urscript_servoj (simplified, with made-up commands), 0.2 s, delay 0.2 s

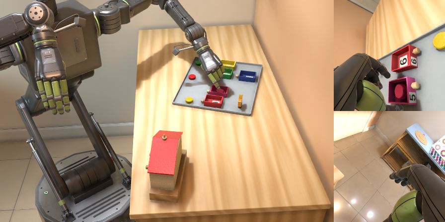R joints 124 38 -88 103 -96 102 -99, 472 -160 361, 0 0 -100, 94 -34 0, 96, tips 15 -12 123, 21 106 124, 4 106 125, -13 107 122, -28 104 102. L joints 87 112 -106 117 73 -27 -18, 351 514 56, 22 30 -93, -91 41 -8, 36, tips 15 -12 124, 15 -82 125, 7 -44 74, -10 -40 66, -22 -39 59. Torso joints 326. Base. Camera 1395 -447 1000, -66 45 -61, 59 81 -4
right: servoj([2.1623, 0.6612, -1.5391, 1.8016, -1.6692, 1.7786, -1.7311])
right: rq_move(0)
right: set_thumb([0.015, -0.012, 0.123])
right: set_index([0.021, 0.106, 0.124])
right: set_middle([0.004, 0.106, 0.125])
right: set_ring([-0.013, 0.107, 0.122])
right: set_little([-0.028, 0.104, 0.102])
left: servoj([1.5098, 1.9547, -1.8428, 2.0473, 1.2719, -0.4702, -0.3086])
left: rq_move(159)
left: set_thumb([0.015, -0.012, 0.124])
left: set_index([0.015, -0.082, 0.125])
left: set_middle([0.007, -0.044, 0.074])
left: set_ring([-0.010, -0.040, 0.066])
left: set_little([-0.022, -0.039, 0.059])
set_torso([0.326])
set_base([0.000, 0.000, 0.0000])

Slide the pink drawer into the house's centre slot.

right: servoj([2.1602, 0.6622, -1.5401, 1.8049, -1.6706, 1.7772, -1.7286])
left: servoj([1.4301, 2.0212, -1.8728, 2.0828, 1.5831, -0.2730, -1.0894])
left: set_index([0.015, -0.081, 0.125])
left: set_little([-0.022, -0.040, 0.059])
set_torso([0.327])
set_base([0.000, 0.000, -0.0002])
